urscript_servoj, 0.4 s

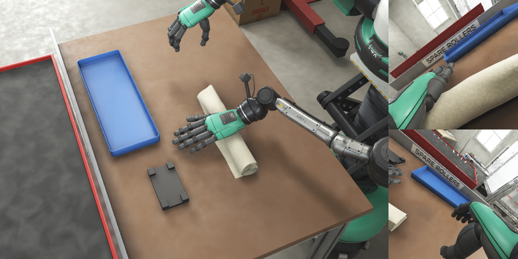R joints 77 60 -49 110 55 -79 41, 596 -256 110, 12 0 -99, 99 0 12, 69, tips 15 5 124, 21 89 125, 4 89 125, -13 89 122, -27 89 109. L joints 88 26 -89 95 22 -64 82, 646 -5 -26, 32 -9 -94, -94 4 -32, 31, tips 58 -103 74, 27 -143 97, 4 -154 102, -18 -145 97, -40 -123 85. Torso joints 166. Base. Camera 943 646 948, -23 -57 -79, -93 37 0
servoj([1.3496, 1.0533, -0.8466, 1.9280, 0.9534, -1.3764, 0.7220]) # right
rq_move(72) # right
set_thumb([0.015, 0.005, 0.124]) # right
set_index([0.021, 0.089, 0.125]) # right
set_middle([0.004, 0.089, 0.125]) # right
set_ring([-0.013, 0.089, 0.122]) # right
set_little([-0.027, 0.089, 0.109]) # right
servoj([1.5324, 0.4625, -1.5458, 1.6501, 0.3804, -1.1204, 1.4327]) # left
rq_move(173) # left
set_thumb([0.058, -0.103, 0.074]) # left
set_index([0.027, -0.143, 0.097]) # left
set_middle([0.004, -0.154, 0.102]) # left
set_ring([-0.018, -0.145, 0.097]) # left
set_little([-0.040, -0.123, 0.085]) # left
set_torso([0.166])
set_base([0.000, 0.000, 0.0000])

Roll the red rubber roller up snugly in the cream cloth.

servoj([1.3500, 1.0550, -0.8458, 1.9315, 0.9538, -1.3774, 0.7236]) # right
rq_move(71) # right
set_little([-0.027, 0.091, 0.108]) # right
servoj([1.5730, 0.5178, -1.5252, 1.8184, 0.4190, -1.2386, 1.4497]) # left
rq_move(176) # left
set_thumb([0.057, -0.104, 0.074]) # left
set_ring([-0.018, -0.144, 0.098]) # left
set_little([-0.040, -0.122, 0.086]) # left
